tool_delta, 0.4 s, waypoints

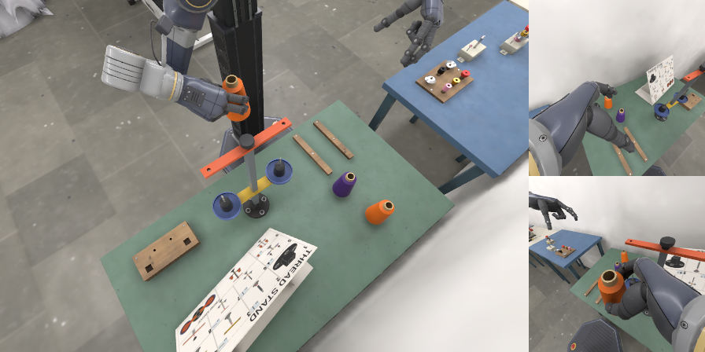R -82 497 429, 44 71 55, 78 0 -62, 47, tips 15 15 124, 24 77 125, 6 77 125, -10 43 56, -22 41 51. L 295 437 530, -57 79 -23, -38 0 93, 96, tips 15 12 123, 23 -106 124, 6 -106 125, -10 -40 66, -21 -39 60. Base. Camera 900, -1 92 40, 100 1 0

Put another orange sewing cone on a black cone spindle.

R500499499500500500485t503540487i498480495m500478493r500499501l500500500 L501500500500500500500t500499501i500500500m500500500r500500500l500500500 B499393499
